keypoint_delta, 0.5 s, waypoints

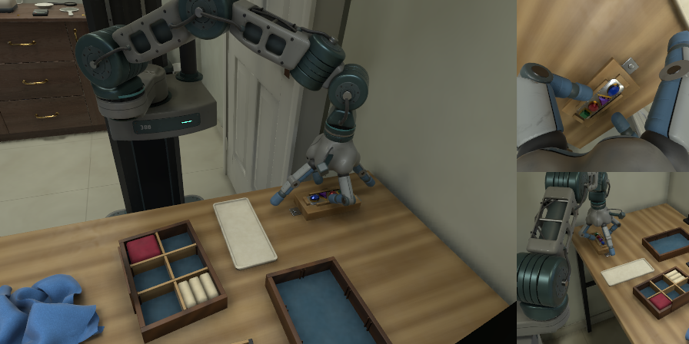R 181 479 582, 0 100 0, -34 0 94, 46, tips 0 -33 131, 122 0 139, 0 32 130, -123 0 139. Camera 512, 4 59 81, 100 -6 0

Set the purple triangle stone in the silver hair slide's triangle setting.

R441421519549485480547504488t500499500i501500500m500503501r500500500
